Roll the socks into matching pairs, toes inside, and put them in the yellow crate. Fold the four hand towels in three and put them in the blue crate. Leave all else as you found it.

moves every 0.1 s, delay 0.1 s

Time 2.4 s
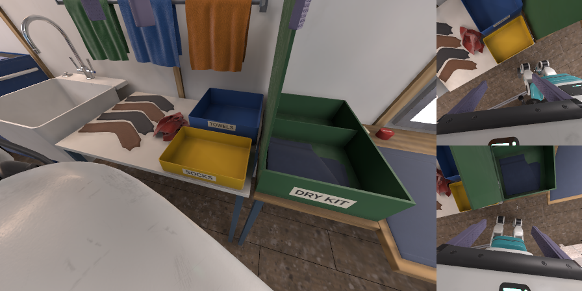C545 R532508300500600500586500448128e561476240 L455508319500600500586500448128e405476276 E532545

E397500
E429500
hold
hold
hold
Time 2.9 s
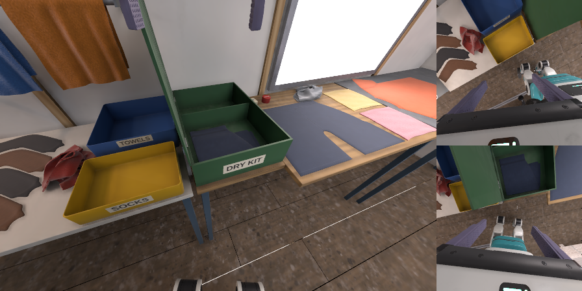C545 R493508306500600500600500499128e548476269 L416508283500600500600500499128e395476220 E501545

hold
hold
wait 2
B500500502
B498500509
B494500520
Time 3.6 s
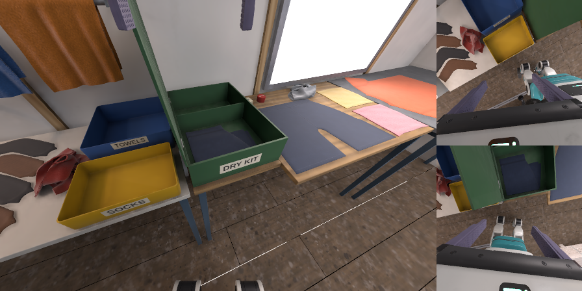C545 R491508306500600500600500501128e547476270 L415508282500600500600500501128e395476219 E500545

B491500532
L499500498 B488500543
R499500499 L499500499 B486499553
B483499561
B482499567
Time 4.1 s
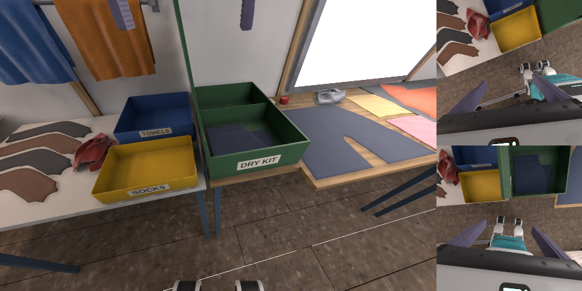C545 R491508305500600500600500501128e548476269 L415508281500600500600500501128e395476222 E500545

B481499571
R499500500 L500500499 B480498574
B480498575
B480499573
B481499569
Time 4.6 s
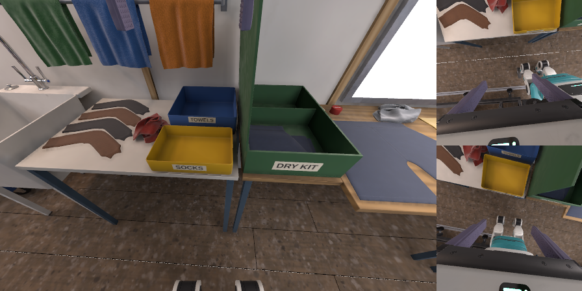C545 R491508305500600500600500501128e548476270 L415508281500600500600500501128e395477222 E500545

B483499564
B485499558
R501500501 B487499549
L500500501 B489500539
R501500501 B492500528
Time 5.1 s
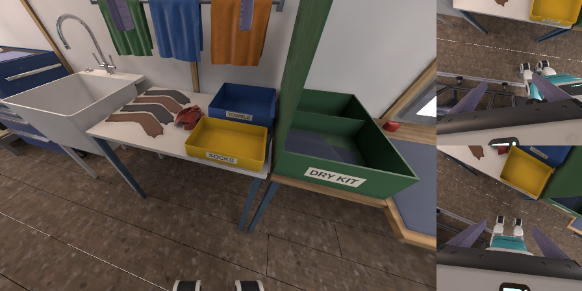C545 R491508305500600500600500501128e547476270 L415508281500600500600500501128e395477220 E500545

R501500501 L501500501 B496500517
L502500502 B499500507
L501500502 B501500506
B502500512
B503500521
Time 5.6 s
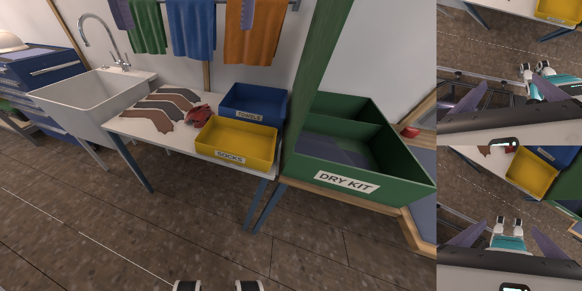C545 R491508306500600500600500501128e547476269 L415508282500600500600500501128e395476219 E500545

B505500530
B506500537
B507500544
L499500499 B509501551
B510501557
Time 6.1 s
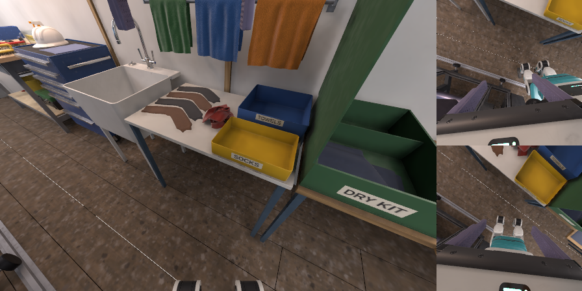C545 R491508306500600500600500501128e548476268 L415508282500600500600500501128e395476220 E500545

B510501563
R499500500 B511500567
B512500571
B513501575
B513501578
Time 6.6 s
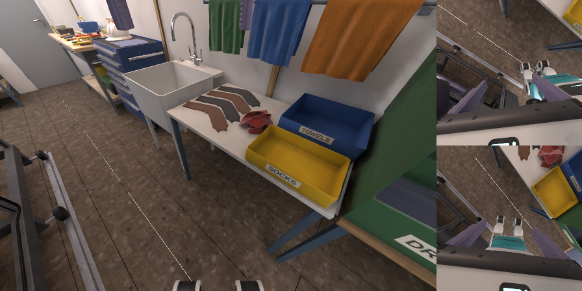C545 R491508306500600500600500501128e548476268 L415508281500600500600500501128e395477221 E500545

B513501579
L500500499 B513501580
B513501580
B513501579
B513501577
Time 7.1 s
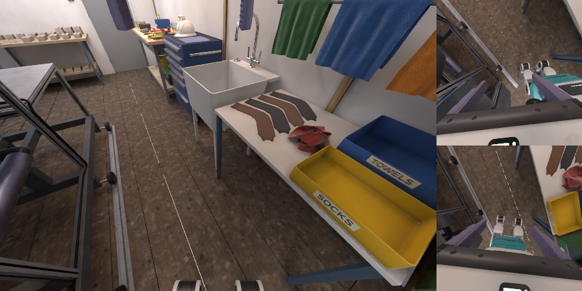C545 R491508306500600500600500501128e548476268 L415508281500600500600500501128e395477221 E500545

B513501575
B512501572
B511501568
B511500563
B510500558
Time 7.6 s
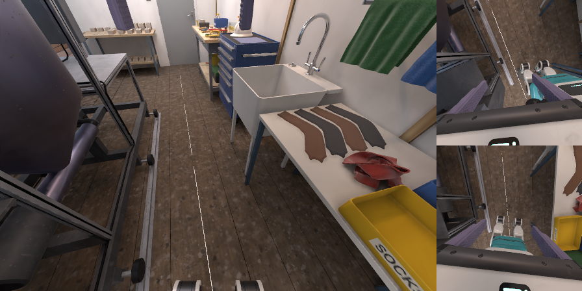C545 R491508306500600500600500501128e546476270 L415508281500600500600500501128e395477218 E500545

R501500500 B509501552
B507501545
L500500500 B506500537
B505500530
B504500523
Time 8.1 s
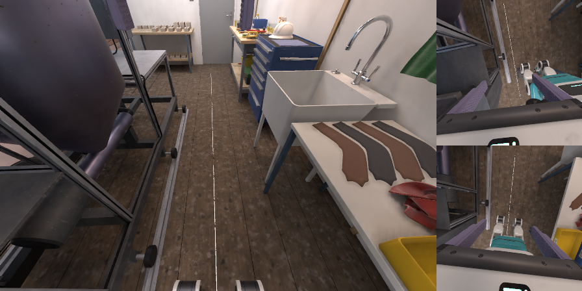C545 R491508306500600500600500501128e547476269 L415508281500600500600500501128e395477219 E500545

L500500501 B502500515
R501500500 B501500506
L501500500 B505500501
B513500500
B524500500
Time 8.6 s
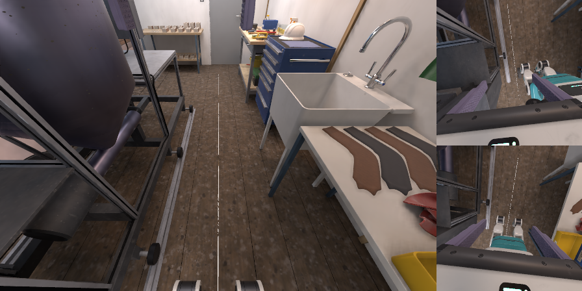C545 R491508306500600500600500501128e547476270 L415508282500600501600500501128e395477218 E500545

B535500500
B544500500
B551500500
L500500501 B557500500
B561500500
